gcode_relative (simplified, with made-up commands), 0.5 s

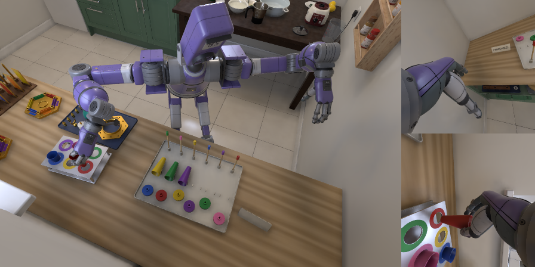R 440 -511 171, 0 -72 -70, 100 0 0, 34, tips 14 21 125, 24 68 125, 6 71 125, -10 43 56. L 413 440 300, 0 0 -100, -100 0 0, 96, tips 15 12 123, 21 -106 124, 4 -106 125, -13 -107 122. Base. Camera 904 -128 944, -55 13 -83, 15 99 5

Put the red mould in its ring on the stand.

T1 G91 G1 X-0.4 Y0.5 Z-62.3 A0.0 B0.0 C0.0 S19.0
